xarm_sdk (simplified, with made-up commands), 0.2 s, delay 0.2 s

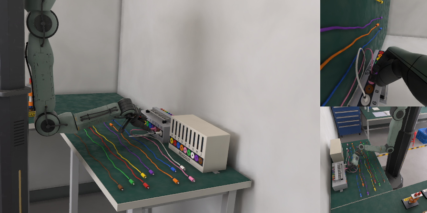R 586 -173 52, 72 -38 -59, 46 89 -1, 0, tips 20 45 149, 23 63 151, 8 53 85, -13 48 76. Base. Camera -918 -1265 663, 80 54 -26, 58 -81 8
arm.set_servo_cartesian([586.3, -173.4, 51.7, -179.3, 53.9, 153.1])
arm.set_gripper_position(0)
arm.move_thumb(19.6, 44.9, 148.7)
arm.move_index(22.7, 63.1, 150.6)
arm.move_middle(8.3, 52.7, 85.2)
arm.move_ring(-13.5, 48.5, 75.6)
base.move(0.0, 0.0, 0.0)

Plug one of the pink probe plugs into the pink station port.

arm.set_servo_cartesian([589.6, -174.2, 51.4, -179.3, 53.9, 153.1])
arm.move_thumb(23.5, 75.9, 135.8)
arm.move_index(28.1, 32.1, 135.7)
arm.move_middle(8.3, 52.7, 78.2)
arm.move_ring(-13.4, 49.5, 70.5)
